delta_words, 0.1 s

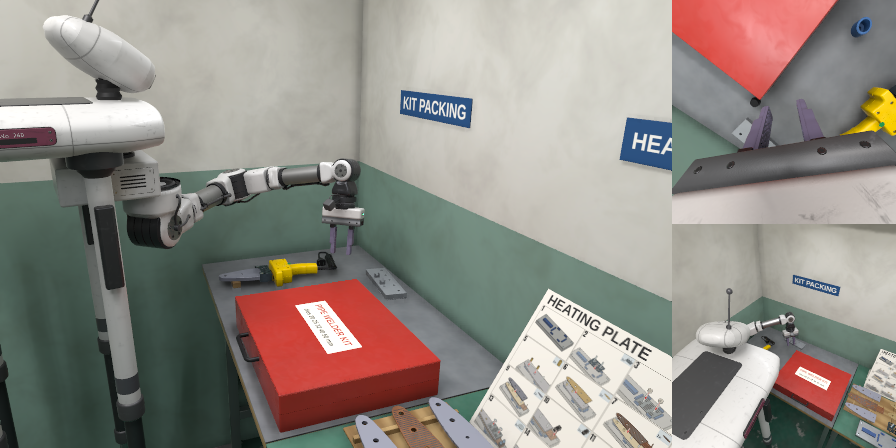R 20 513 1379, -5 98 -17, -96 0 28, 35. Base. Camera 676, 0 30 95, 100 -1 0

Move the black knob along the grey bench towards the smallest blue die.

R right 42 up 19 near 4 tipaway 2 cw 7 tipright 1 B500500500
